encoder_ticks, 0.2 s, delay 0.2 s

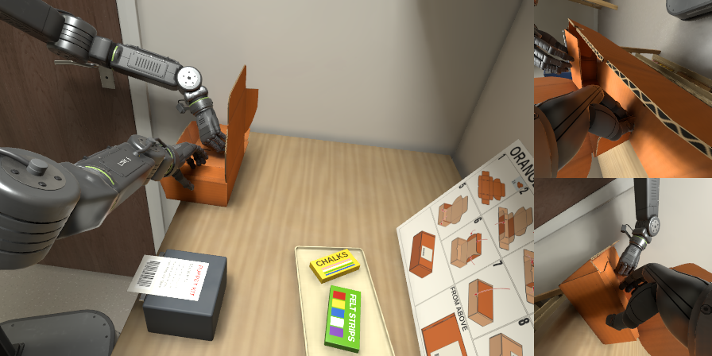R joints 61 26 -102 93 1 -21 41, 500 51 922, 47 16 -87, 21 94 29, 48, tips 13 8 105, 17 66 105, 3 71 105, -11 71 103, -23 73 92. L joints 36 35 -47 61 92 -47 -130, 595 228 868, 66 -3 -75, 26 95 19, 0, tips 14 -31 104, 18 -41 105, 4 -40 103, -10 -38 101, -23 -40 92. Torso joints 862. Base. Camera 482 -645 1442, 21 77 -60, 97 -21 7
2737,2345,884,3104,2058,1804,2510,48,13,8,105,17,66,105,3,71,105,-11,71,103,-23,73,92,2459,2446,1516,2738,3095,1508,573,0,14,-31,104,18,-41,105,4,-40,103,-10,-38,101,-23,-40,92,862,0,0,2048

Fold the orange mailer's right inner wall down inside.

2791,2302,824,3079,2151,1773,2511,48,13,8,105,19,67,105,3,70,105,-11,71,103,-23,73,92,2463,2435,1516,2711,3099,1502,557,0,17,-63,86,15,-22,95,4,-34,100,-9,-36,100,-23,-40,92,861,0,0,2048
